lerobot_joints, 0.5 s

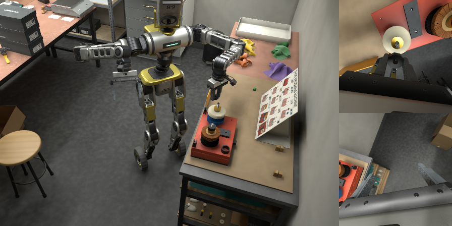R joints 145 80 -118 115 -97 86 47, 441 -399 351, 55 -15 -82, -25 -97 0, 110. L joints 96 18 -82 76 -88 101 71, 505 69 247, 0 0 -100, 22 -97 0, 36. Torso joints 466. Base. Camera 1479 -720 1232, -65 35 -67, 44 90 3
{"right_j1.pos": 144.8, "right_j2.pos": 80.0, "right_j3.pos": -118.5, "right_j4.pos": 115.3, "right_j5.pos": -97.2, "right_j6.pos": 86.0, "right_j7.pos": 47.3, "right_grip.pos": 100, "left_j1.pos": 95.5, "left_j2.pos": 18.3, "left_j3.pos": -81.8, "left_j4.pos": 75.6, "left_j5.pos": -87.6, "left_j6.pos": 100.9, "left_j7.pos": 70.8, "left_grip.pos": 33, "t1.pos": 466.2, "forward.pos": 0.0, "left.pos": 0.0, "turn_left.pos": 0.0}

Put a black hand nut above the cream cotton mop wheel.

{"right_j1.pos": 144.8, "right_j2.pos": 80.1, "right_j3.pos": -118.5, "right_j4.pos": 115.3, "right_j5.pos": -97.2, "right_j6.pos": 86.1, "right_j7.pos": 47.3, "right_grip.pos": 100, "left_j1.pos": 95.7, "left_j2.pos": 16.1, "left_j3.pos": -82.4, "left_j4.pos": 67.1, "left_j5.pos": -88.7, "left_j6.pos": 100.6, "left_j7.pos": 64.4, "left_grip.pos": 24, "t1.pos": 466.2, "forward.pos": 0.0, "left.pos": 0.0, "turn_left.pos": 0.0}
